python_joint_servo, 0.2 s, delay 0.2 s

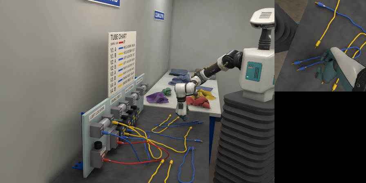R joints -23 56 128 58 -98 10, 193 -361 901, -70 -17 -69, 62 33 -71, 10, tips 17 29 107, 18 64 108, 6 43 74, -10 40 66, -21 39 60. Torso joints 425. Base. Camera 1483 667 1510, -61 -75 -26, -78 62 3
arm.servo_j([-0.394, 0.975, 2.236, 1.015, -1.713, 0.182])
arm.gripper.move(0.010)
arm.move_thumb(0.017, 0.029, 0.107)
arm.move_index(0.018, 0.064, 0.108)
arm.move_middle(0.006, 0.043, 0.074)
arm.move_ring(-0.010, 0.040, 0.066)
arm.move_little(-0.021, 0.039, 0.060)
torso.move(0.425)
base.move(0.000, 0.000, 0.000)

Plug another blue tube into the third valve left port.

arm.servo_j([-0.374, 1.005, 2.216, 1.268, -1.676, -0.273])
arm.move_middle(0.006, 0.044, 0.074)
arm.move_little(-0.021, 0.039, 0.059)
